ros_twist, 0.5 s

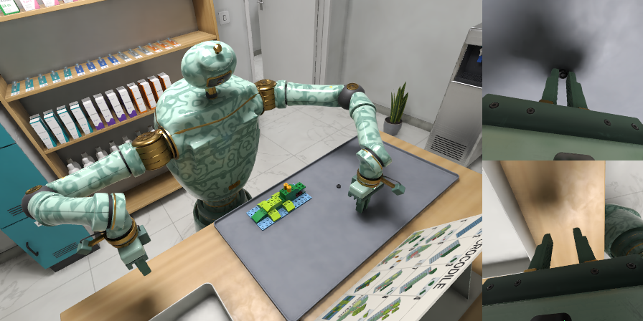R 359 -424 937, 0 0 -100, -100 7 0, 35. L 585 218 825, 0 0 -100, -7 -100 0, 14. Base. Camera 855 -390 1542, -66 42 -62, 61 78 -13

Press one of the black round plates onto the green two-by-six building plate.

right_twist: {linear: {x: 0.000, y: 0.000, z: 0.000}, angular: {x: 0.00, y: 0.00, z: 0.00}}
right_gripper: {position: 0.035}
left_twist: {linear: {x: 0.000, y: 0.001, z: -0.005}, angular: {x: 0.00, y: 0.00, z: 0.00}}
left_gripper: {position: 0.000}
cmd_vel: {linear: {x: 0.000, y: 0.000}, angular: {z: 0.000}}
